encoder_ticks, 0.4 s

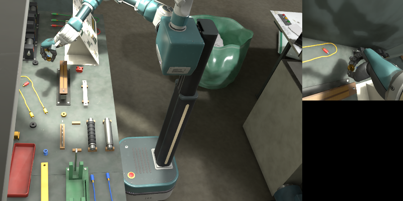R joints 96 41 -116 96 -127 71 -78, 616 -193 126, -1 -1 -100, 84 -55 0, 18, tips 15 29 124, 23 62 125, 6 62 125, -10 43 56, -22 42 51. Torso joints 745. Base. Camera 574 1259 1389, -25 -65 -72, -97 18 18
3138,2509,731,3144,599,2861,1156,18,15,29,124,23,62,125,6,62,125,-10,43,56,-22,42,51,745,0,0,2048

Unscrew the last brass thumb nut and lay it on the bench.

3060,2392,742,2971,615,2895,1250,2,16,48,118,22,53,122,6,54,122,-11,42,56,-21,42,51,745,0,0,2048
